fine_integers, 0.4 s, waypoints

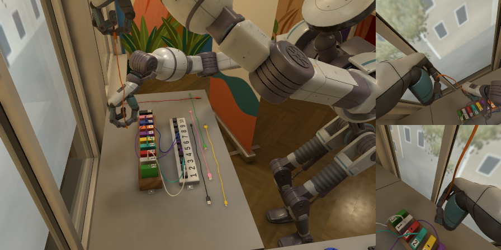R 915 47 197, -6 34 -94, 95 32 5, 0, tips 23 46 133, 27 66 137, 9 54 82. L 898 91 567, 0 0 -100, -100 0 0, 0, tips 24 -46 134, 28 -68 136, 9 -56 79. Base. Camera 811 942 880, -12 -78 -61, -99 15 0
91546,4740,19708,-16680,-23365,-3534,0,2300,4640,13328,2743,6645,13662,880,5386,8247,89768,9128,56730,-22183,22222,-16,0,2429,-4614,13357,2761,-6817,13577,889,-5552,7871,0,0,0

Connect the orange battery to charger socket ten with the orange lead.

91545,4744,19706,-16679,-23365,-3533,1078,2423,3656,13370,2594,8020,13528,880,5382,8978,89767,9129,56734,-22184,22222,-18,56,2812,-6873,11975,3239,-4595,11941,892,-5556,7866,1,-9,-1
